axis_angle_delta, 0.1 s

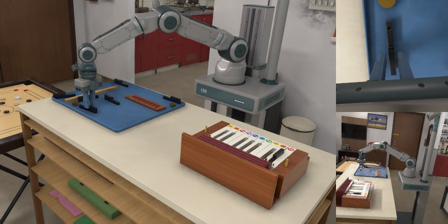R 670 -308 35, 1 -1 -100, -99 -14 0, 21. Base. Camera 1388 765 551, -69 -60 -39, -67 74 4

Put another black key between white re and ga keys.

position: 0.0 0.0 -0.3; rotation: -0.35 -0.88 -0.32 0.1
base: 0.0 0.0 0.0
